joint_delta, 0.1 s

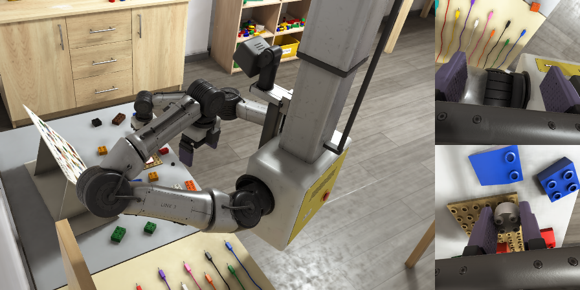R joints 82 2 -95 40 89 -81 58, 680 -36 39, 0 0 -100, -32 -95 0, 30. L joints 127 54 -63 136 149 -108 98, 200 222 427, 1 1 -100, 1 -100 -1, 94. Torso joints 201. Base. Camera -317 916 1182, 42 -64 -64, -77 -62 11

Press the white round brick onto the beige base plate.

R494494500487497505493470
